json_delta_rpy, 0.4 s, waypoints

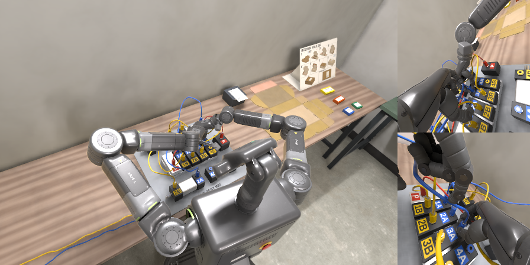R 503 -84 893, -17 24 -96, 66 75 7, 7, tips 17 37 123, 24 58 125, 6 59 125, -10 43 56, -22 42 51. L 422 -50 991, 15 -11 -98, -79 58 -19, 43, tips 15 -7 120, 15 -87 121, 6 -44 75, -10 -40 66, -21 -39 59. Base. Camera -171 291 1863, 56 -32 -76, -39 -92 10

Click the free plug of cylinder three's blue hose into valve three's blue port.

{"right": {"position": {"x": -1.9, "y": -1.5, "z": -10.5}, "rotation": {"roll": -0.6, "pitch": 0.7, "yaw": 0.0}, "grip": 0.00, "thumb": {"thumb_x": 0.6, "thumb_y": 20.2, "thumb_z": -8.2}, "index": {"index_x": -3.0, "index_y": -11.6, "index_z": -4.2}, "middle": {"middle_x": -0.4, "middle_y": -10.2, "middle_z": -4.0}, "ring": {"ring_x": -0.2, "ring_y": -0.6, "ring_z": -0.1}, "little": {"little_x": 0.3, "little_y": 0.0, "little_z": -0.1}}, "left": {"position": {"x": 1.2, "y": -0.7, "z": -0.7}, "rotation": {"roll": 0.0, "pitch": 0.1, "yaw": 0.0}, "grip": 0.46, "thumb": {"thumb_x": 0.1, "thumb_y": 0.2, "thumb_z": -0.1}, "index": {"index_x": 0.0, "index_y": -0.2, "index_z": 0.0}, "middle": {"middle_x": 0.1, "middle_y": 0.0, "middle_z": -0.3}, "ring": {"ring_x": 0.0, "ring_y": 0.0, "ring_z": 0.1}, "little": {"little_x": 0.2, "little_y": 0.3, "little_z": -0.3}}, "base": {"forward": 0.1, "left": -0.1, "turn_left": 0.0}}
